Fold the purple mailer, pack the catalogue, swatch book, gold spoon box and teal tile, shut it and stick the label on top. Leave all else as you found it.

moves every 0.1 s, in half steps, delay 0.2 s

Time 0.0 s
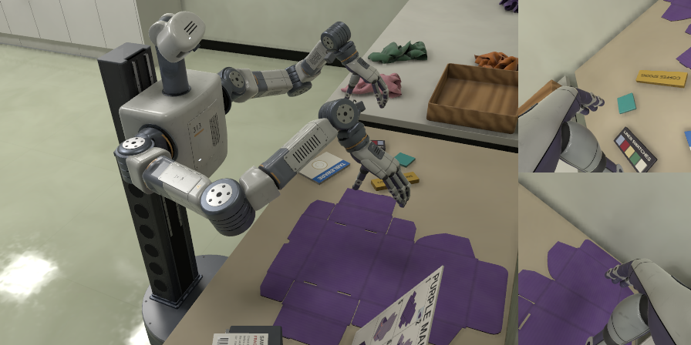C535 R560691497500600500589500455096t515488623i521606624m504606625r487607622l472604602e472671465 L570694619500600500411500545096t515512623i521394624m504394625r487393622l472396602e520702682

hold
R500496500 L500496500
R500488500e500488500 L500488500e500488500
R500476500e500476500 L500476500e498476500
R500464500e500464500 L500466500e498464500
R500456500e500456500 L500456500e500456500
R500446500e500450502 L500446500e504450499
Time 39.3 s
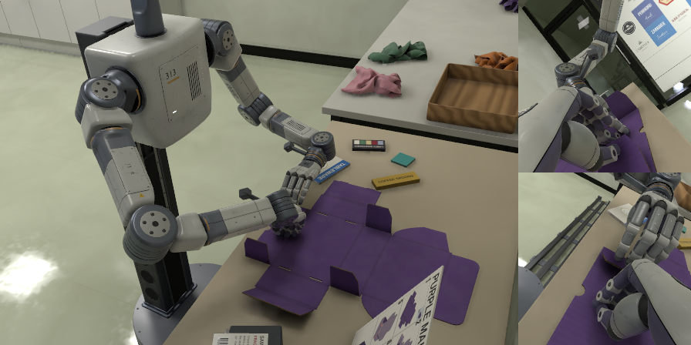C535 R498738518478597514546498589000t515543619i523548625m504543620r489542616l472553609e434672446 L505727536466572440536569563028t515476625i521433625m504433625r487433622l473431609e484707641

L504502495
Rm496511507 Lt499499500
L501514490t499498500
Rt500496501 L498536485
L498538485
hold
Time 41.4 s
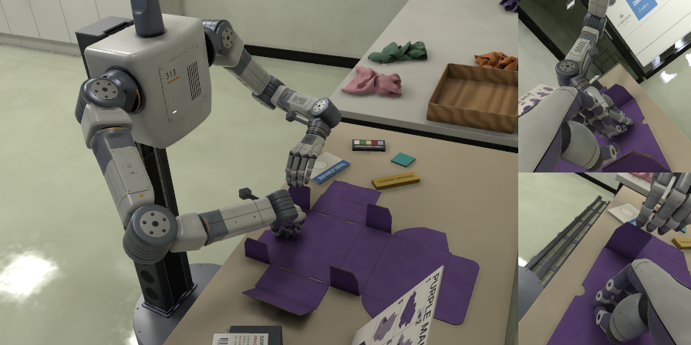C535 R497738518478597513546498589000t515538619i523549625m504544621r489543617l472553609e434672446 L511714544478589459544547577025t514473624i521433625m504433625r487433622l473431609e496697650

R537460476497502495500t502521493i498488495m499498499e515474494 Lt501498500i500502500m500502500r500502500l500502500
R555472467497500490500t505534484i497480490m500491495e523478500 L499492505508504498500t501494499m500502499
R569484459496500489500t499491504i499503501m499502501 L500486507516510493500t501498500m500502500
R576498455494500490500t501486506 L506488510522512489500t501492498i499504499m500503499
R577506454494500490500t502486506m499504502 L508496518523512488500t500501500i499500500m500500501
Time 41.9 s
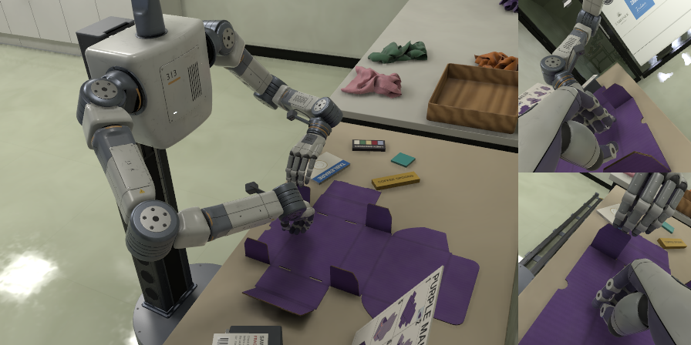C535 R505730512482598511546499589000t512551617i521549625m501550625r488550622l472553609e436667444 L511714545478590463546543578021t515470624i521435625m504435625r487435622l473432609e497696649

R564514462494500490500t502492502 L506506518522514489500
R545522473494500490500t500498500 L503514512522514489500t499503501i500500501m500500501r500501500l500502500
R526546485495500491500t501499500 L500528504515508494500t500498500i500502500m500502499
R510572494t500498501i499499500e508526521 L500542500507504496500t500500501i501502500m500503500r500503500l500502500
R500562500t501499501 L498552501t501494499i500504499m500503499l500502500
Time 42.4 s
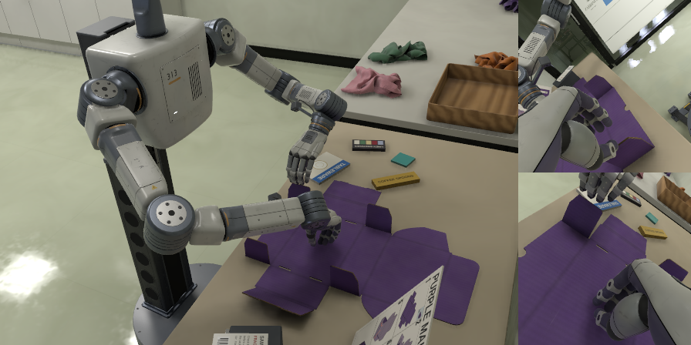C535 R522733502490599506546499589003t514536622i523553626m500554628r487551622l472553609e443668449 L513714549484597484558522578019t515470624i520436626m504436626r487435622l472433609e507691647

R493544492t501506498i498493497m498502502 L500554500500500500500t500500501i500501500m500501500
Rt503523490i498485493m499498500 L504540495t500493498i500504499m500502499
Rt506535480i497478488m500494497 L508518493t499502500i500499500m500499500
Rt505531482m500494497 Lt500502500
Rt505523486i494486492m500495498 Lt500501501i500501500m500503500r500504500l500504500
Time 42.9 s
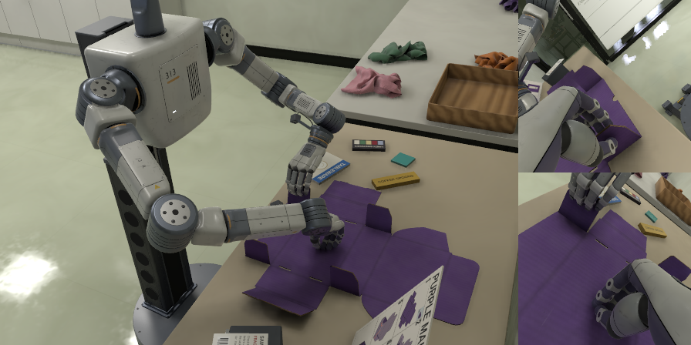C535 R524738503493600507546497589000t515544620i525545624m503546622r488550621l472553609e445670451 L512725549485598485559521578011t515465624i521440625m504439625r487438622l472436609e504693646

Rt506516490i497485491m501495498 Lt500498501i500503501r500506500l500505500
Rt506517490i498484491 Lm500505500l500505500
Rm501494498 Lt500496500i500504500m500504500r500506500l500506500
Rt506515490i499485492m501495498 Lt500495500i500506500m500504501r500506500l500506500
Rt504509494i499489495m501497499 Lt500495500i500506500m500505500l500506500
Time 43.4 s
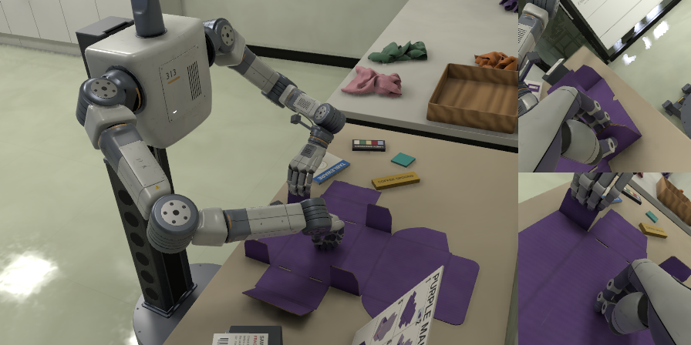C535 R524738503494600506546498589000t513554616i521544622m503546622r488549621l472553609e445670451 L512725549485598485559521578008t515465624i521441626m504442625r487443622l472441609e504694646

Rt503502498i501493498m501499501 Lt500495500i500505500m500505500
Rt502495502i502498500m501500502 Lt500495498i500504498m500501499r500503500l500504500
Rt500488504i502503502m500503503 Lt502479490i499512494m501504497
Rt498485505i500507502m499505503 Lt505465480i498519490m501508495
Ri501507502m499505503 Lt506460475i498523488m501510494r502507496
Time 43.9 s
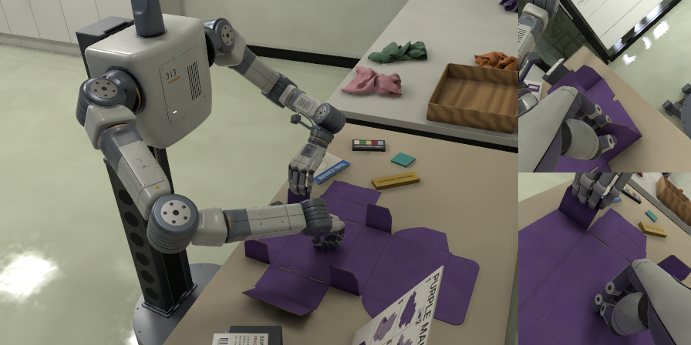C535 R524738503494600505546498589000t515551616i523543623m504545622r488550621l472553609e445670451 L512725549485598485559521578000t515462625i521446626m504447625r487449622l472448610e504694646

Rt498486504 L513494487t505462477r502508496
Rt497486504i502506502 L530482475m501510495
Ri503507502 L543480470i497524488
Rt497486504 L551484468l501502499
Rt496486504 L554492466
